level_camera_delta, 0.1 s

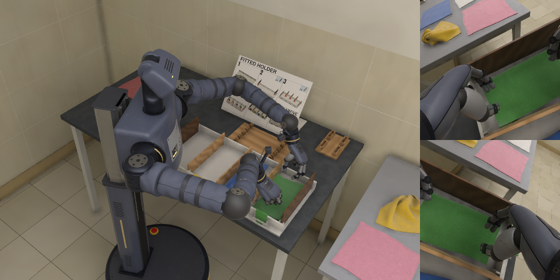R 269 1260 1101, 3 95 32, 79 17 -59, 30, tips 15 24 124, 24 70 126, 7 70 125, -10 40 64, -21 39 58. L 370 1260 1234, -29 95 -12, -79 -17 59, 30, tips 15 -25 124, 23 -70 125, 7 -69 125, -10 -40 64, -21 -39 59. Base. Camera 1336, 2 66 75, 100 -2 0

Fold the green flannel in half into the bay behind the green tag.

R501498500500500500501t500498500i500500500m500501500r500500502l500500501 L501498499500500500503t500501500i500499501m500499500r500500501l500500501 B500500500
